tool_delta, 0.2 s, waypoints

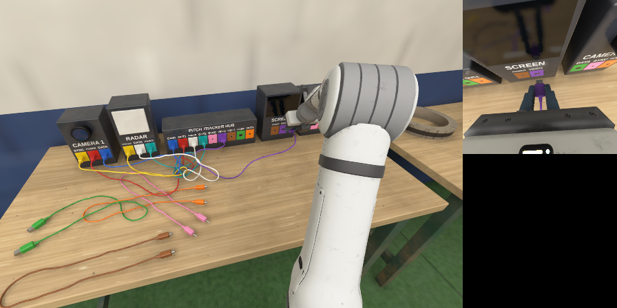R 233 444 736, -12 78 61, 98 0 19, 20. Base. Head -12 38. Camera 530, 0 61 79, 100 0 0

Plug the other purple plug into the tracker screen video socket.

R496498524502500496480 B500500500 E500500
